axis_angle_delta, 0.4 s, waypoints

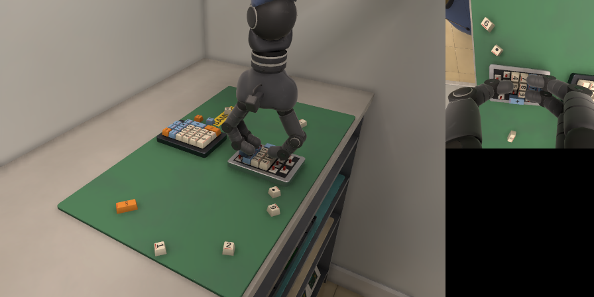R 682 -107 49, 1 1 -100, 85 53 1, 21, tips 0 -23 160, 15 21 160, -15 21 160. Base. Camera 194 257 458, 73 -41 -55, -49 -87 -1

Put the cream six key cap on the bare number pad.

position: -7.5 3.8 0.3; rotation: -0.01 0.01 1.00 36.6; gripper: 2.1; thumb: 0.0 0.0 -0.1; index: 0.0 0.0 0.0; middle: 0.0 0.0 0.0
base: 0.0 0.0 0.0
